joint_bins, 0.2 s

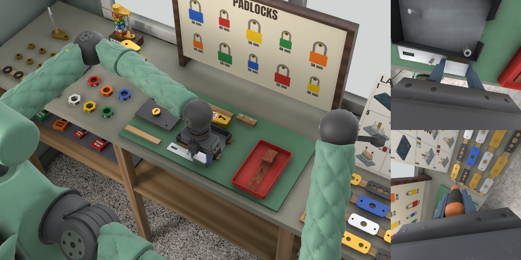R joints -33 85 69 110 90 -100 -108, 570 -698 281, 44 0 -90, -75 -55 -36, 29. L joints 91 1 -86 106 -89 93 -75, 526 -285 33, 0 0 -100, 0 -100 0, 48. Torso joints 457. Camera -283 -877 1361, 52 39 -76, 54 -84 -6

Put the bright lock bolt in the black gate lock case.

128 128 128 128 128 128 128 2 128 128 128 128 128 128 128 87 128
